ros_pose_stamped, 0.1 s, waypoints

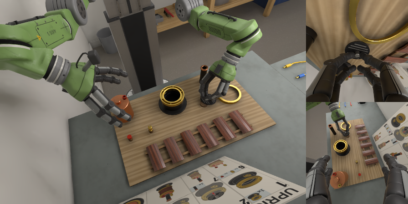R 570 -185 260, 13 61 -78, 98 -21 0, 126, tips 18 -74 147, 18 74 147, -18 74 147, -18 -74 147. L 541 126 45, 20 -58 -79, 96 26 5, 11, tips 18 14 147, 18 -13 147, -18 -9 147, -18 8 147. Base. Camera 880 -155 620, -58 10 -81, 35 93 -13
right_pose: {position: {x: 0.5704, y: -0.1847, z: 0.2598}, orientation: {x: -0.735, y: -0.594, z: -0.255, w: 0.206}}
right_gripper: {position: 0.1261}
right_thumb: {thumb_x: 0.0184, thumb_y: -0.0739, thumb_z: 0.1466}
right_index: {index_x: 0.0184, index_y: 0.0738, index_z: 0.1467}
right_middle: {middle_x: -0.0184, middle_y: 0.0738, middle_z: 0.1467}
right_ring: {ring_x: -0.0184, ring_y: -0.0738, ring_z: 0.1467}
left_pose: {position: {x: 0.5407, y: 0.1263, z: 0.0451}, orientation: {x: 0.583, y: 0.746, z: -0.175, w: 0.270}}
left_gripper: {position: 0.0109}
left_thumb: {thumb_x: 0.0181, thumb_y: 0.0135, thumb_z: 0.1472}
left_index: {index_x: 0.0184, index_y: -0.0133, index_z: 0.1475}
left_middle: {middle_x: -0.0184, middle_y: -0.0086, middle_z: 0.1468}
left_ring: {ring_x: -0.0184, ring_y: 0.0084, ring_z: 0.1468}
base: {forward: 0.0000, left: 0.0000, turn_left: 0.000}

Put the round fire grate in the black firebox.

right_pose: {position: {x: 0.5707, y: -0.1844, z: 0.2597}, orientation: {x: -0.737, y: -0.591, z: -0.257, w: 0.205}}
right_thumb: {thumb_x: 0.0184, thumb_y: -0.0738, thumb_z: 0.1467}
right_index: {index_x: 0.0184, index_y: 0.0736, index_z: 0.1467}
right_middle: {middle_x: -0.0184, middle_y: 0.0736, middle_z: 0.1467}
right_ring: {ring_x: -0.0184, ring_y: -0.0736, ring_z: 0.1467}
left_pose: {position: {x: 0.5409, y: 0.1261, z: 0.0446}, orientation: {x: 0.583, y: 0.746, z: -0.175, w: 0.270}}
left_gripper: {position: 0.0048}
left_thumb: {thumb_x: 0.0181, thumb_y: 0.0095, thumb_z: 0.1452}
left_index: {index_x: 0.0184, index_y: -0.0074, index_z: 0.1445}
left_middle: {middle_x: -0.0184, middle_y: -0.0056, middle_z: 0.1448}
left_ring: {ring_x: -0.0184, ring_y: 0.0044, ring_z: 0.1449}
base: {forward: -0.0003, left: -0.0003, turn_left: 0.000}
